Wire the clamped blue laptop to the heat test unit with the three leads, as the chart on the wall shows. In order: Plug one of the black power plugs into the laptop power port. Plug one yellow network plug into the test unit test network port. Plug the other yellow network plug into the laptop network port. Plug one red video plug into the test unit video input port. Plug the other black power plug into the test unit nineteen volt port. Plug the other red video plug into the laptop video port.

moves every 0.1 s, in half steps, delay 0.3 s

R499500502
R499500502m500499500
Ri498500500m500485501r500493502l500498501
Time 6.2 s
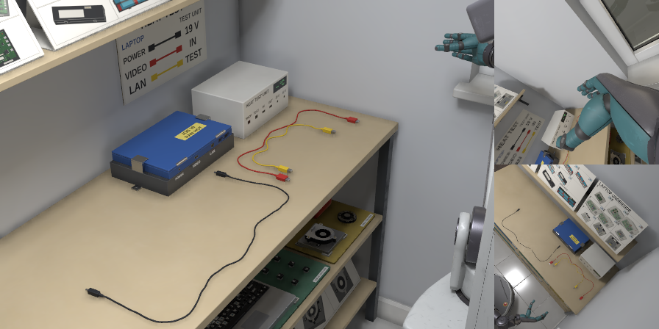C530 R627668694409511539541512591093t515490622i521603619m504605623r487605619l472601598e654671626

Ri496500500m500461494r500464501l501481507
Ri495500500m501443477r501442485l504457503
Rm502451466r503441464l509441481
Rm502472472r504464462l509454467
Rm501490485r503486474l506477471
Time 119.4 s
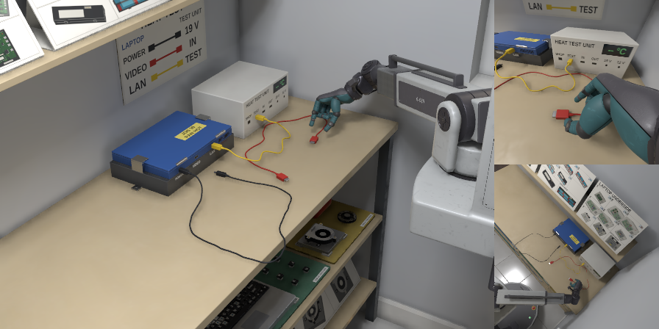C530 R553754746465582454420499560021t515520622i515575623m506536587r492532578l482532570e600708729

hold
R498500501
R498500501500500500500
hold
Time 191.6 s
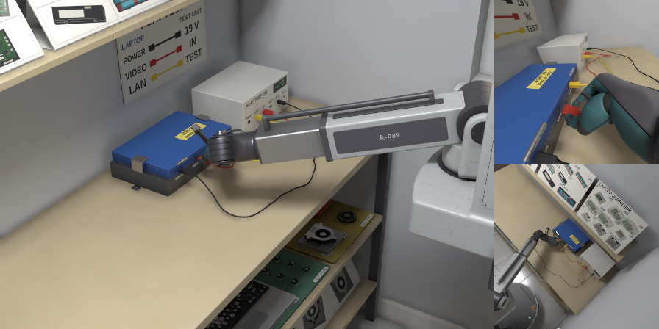C530 R468749687445571544561499579002t517529622i516560622m507533570r492529564l483531556e504710637

R496500505
R496500505
R496500505
hold
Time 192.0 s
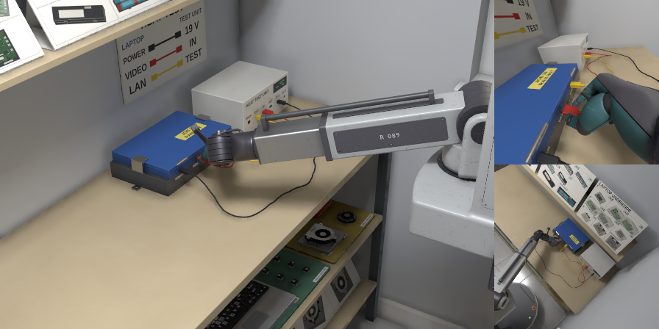C530 R467749688445571544561499579002t517529622i516560622m507533570r492529564l483531556e503710638

hold
Rt501515495i502486496
Rt501517494i503483495
R497500502t502522491i504478492
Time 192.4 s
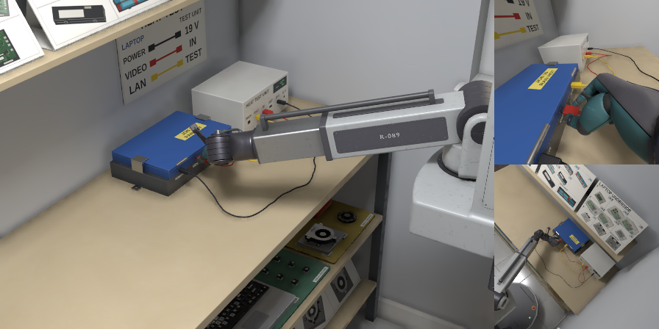C530 R466749688445571544561499579002t517530622i516561622m507533570r492529564l483531556e503710638

R495498504t501520492i503480493
Rt502519492
R497500502501500504500t503523491i504475491
R497502502506500511500t504526488i506471488
R497502502509498516500t504530486i506467486
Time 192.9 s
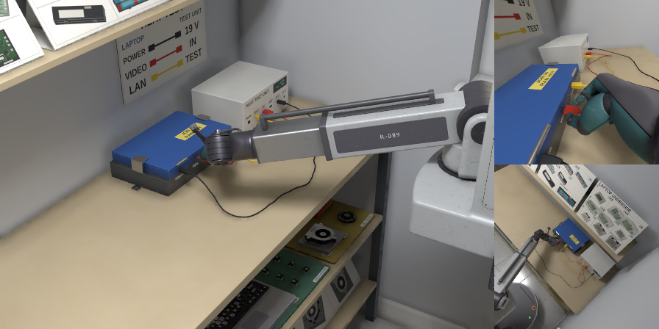C530 R466748688445571544561499579001t516531621i516561622m507533570r492529564l483531556e503710638

R498502501510498517500t505533483i508464483
R497504502508500514500t505536480i508460480
Rt505538479i509459478
Rt505538479i509458477
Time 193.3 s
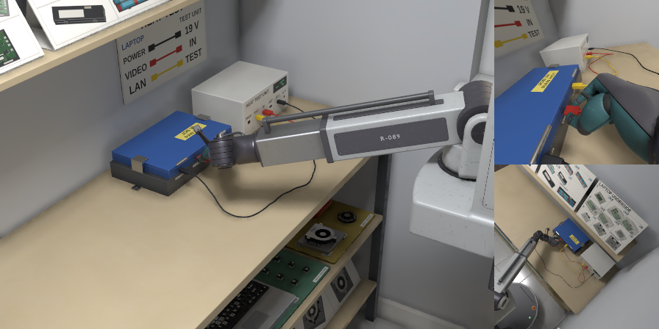C530 R466748688439564547561501579000t516531621i516561622m507533570r492529564l483531556e504712637

Rt505538479
hold
hold
R495500504
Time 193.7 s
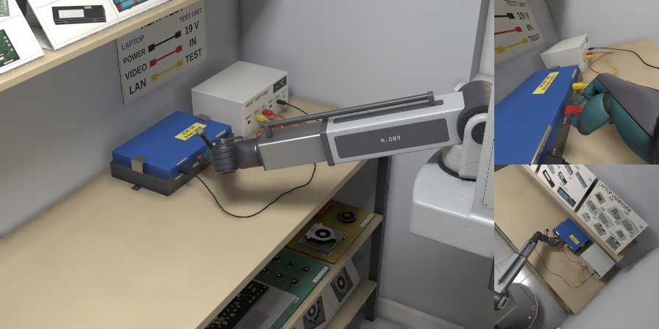C530 R466748688436560549561501579000t515532621i516561622m507533570r492529564l483531556e506714636

R492500506498502501500
R488502507495504504500
R488502507494504505500
R489500506493504500500
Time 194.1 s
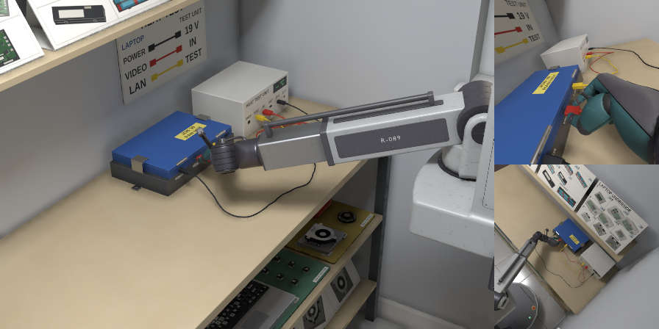C530 R466748689436560549562501579000t515532621i516561622m507533570r492529564l483531556e506714636

R490496507487502490500
R489494508486500481500
R490496507490498483500
R489500506
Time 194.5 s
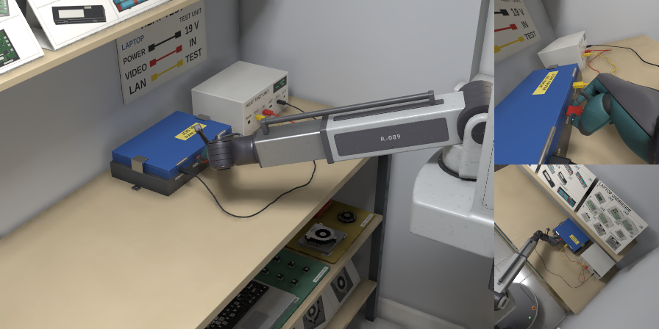C530 R465748689438562548564505576000t511533621i516561622m507533570r492529564l483531556e503712637

R492508506503500508500
R494514505513500520500
R494516505516498525500
R491514504514498522500
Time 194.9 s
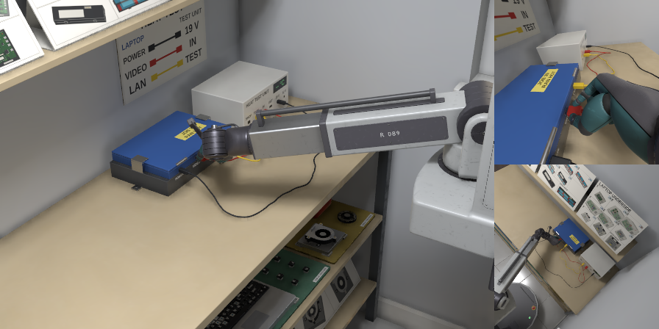C530 R464747689443570544564504576000t511533621i516561622m507533570r492529564l483531556e500707639

R489508506503500508500
R488502507495500494500
R488500507494498492500
hold
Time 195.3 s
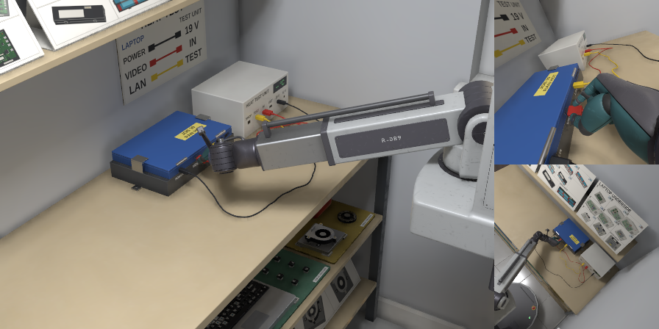C530 R465748689434556550564506577000t510534620i516562622m507533570r492529564l483531556e505714637

hold
hold
R488504507500502500500
R488504507498502501500
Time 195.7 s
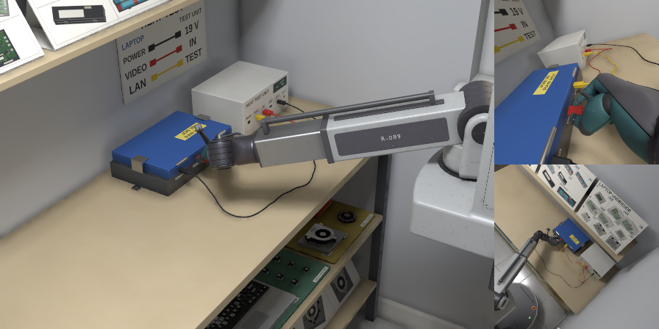C530 R464748689436560548564506577000t510534620i516562622m507533570r492529564l483531556e504712638

R488504507497504502500
R488504507497504502500
R488504507497504502500
R486504508497504502500
R486504508497504502500
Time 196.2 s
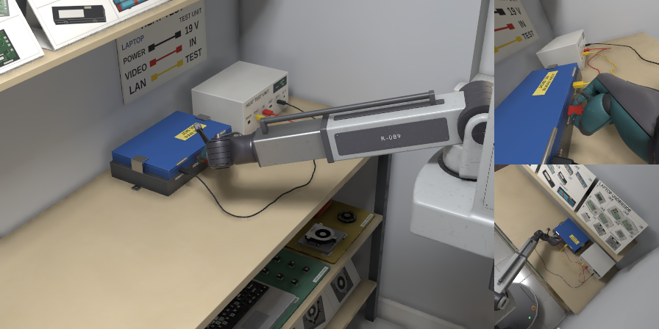C530 R464748689437560549566508575000t509535620i516563622m507533570r492529564l483531556e502712638

R488506507498504504500
hold
hold
R488504507
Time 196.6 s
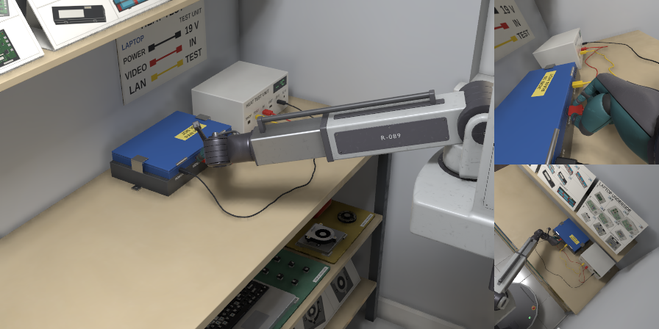C530 R464748689438561550568510572000t508535619i516563622m507533570r492529564l483531556e501711638

hold
hold
hold
R486504508500500500500
